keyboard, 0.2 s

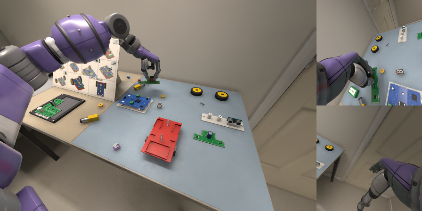R 490 74 83, 0 100 0, 52 0 85, 96, tips 15 -12 123, 21 106 124, 4 106 125, -13 107 122. L -33 239 476, 0 100 1, -92 1 -40, 10, tips 15 -35 125, 24 -60 126, 7 -60 126, -10 -40 62. Head 31 40. Camera 342, 0 64 76, 100 0 0

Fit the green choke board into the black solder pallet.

L> a41 s39 q8 x10 ring 0 -1 -1
